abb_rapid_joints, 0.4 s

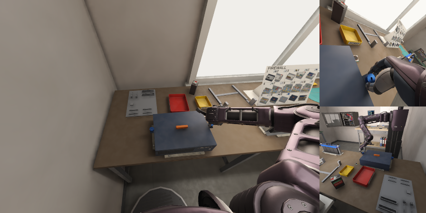R joints 84 71 -120 112 38 -77 125, 416 -394 102, 0 0 -100, 41 -91 0, 18, tips 12 23 104, 20 54 105, 6 54 105, -8 33 50, -17 33 45. Torso joints 759. Base. Head -12 48. Camera 127 -20 658, 66 -14 -74, -21 -98 0
MoveAbsJ [84.3,71.1,-119.7,111.7,38.2,-76.7,125.3], vmax, fine, tool0;
g_MoveTo 18.1;
Set_thumb [11.7,23.2,104.1];
Set_index [20.0,54.0,105.2];
Set_middle [5.7,53.9,104.7];
Set_ring [-7.8,33.5,50.1];
Set_little [-17.2,33.1,45.4];
Set_torso [758.9];
Set_base [0.0,0.0,0.0];
Set_head [-12.1,47.9];

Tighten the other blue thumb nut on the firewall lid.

MoveAbsJ [95.5,54.2,-135.8,95.5,71.2,-82.1,157.2], vmax, fine, tool0;
g_MoveTo 3.3;
Set_thumb [14.4,37.7,100.1];
Set_index [19.0,46.8,103.2];
Set_middle [5.3,47.6,102.1];
Set_ring [-8.6,34.0,48.4];
Set_little [-17.8,34.2,43.5];
Set_torso [764.3];
Set_base [-0.1,0.0,0.0];
